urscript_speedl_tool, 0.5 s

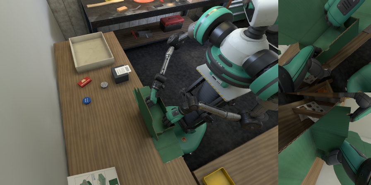R 50 832 460, -81 54 -24, 34 10 -93, 0, tips 15 41 123, 20 54 125, 5 52 125, -12 50 121, -27 49 109. L 229 843 361, 11 99 1, 96 -11 24, 50, tips 15 -15 124, 21 -79 126, 4 -79 126, -13 -80 121, -27 -82 109. Base. Camera 867, 2 83 56, 100 -3 0

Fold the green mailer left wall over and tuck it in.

speedl(in_tool([0.000, 0.000, 0.000, 0.00, 0.00, 0.00]), a=5) # right
rq_move(255) # right
set_thumb([0.000, 0.000, 0.000]) # right
set_index([0.000, 0.000, 0.000]) # right
set_middle([0.000, 0.000, 0.000]) # right
set_ring([0.000, 0.000, 0.000]) # right
set_little([0.000, 0.000, 0.000]) # right
speedl(in_tool([-0.002, -0.049, 0.014, -0.27, -0.05, 0.28]), a=5) # left
rq_move(122) # left
set_thumb([0.000, 0.000, 0.000]) # left
set_index([0.000, 0.000, 0.000]) # left
set_middle([0.000, 0.000, 0.000]) # left
set_ring([0.000, 0.000, 0.000]) # left
set_little([0.000, 0.000, 0.000]) # left
set_base([0.000, 0.000, 0.000])
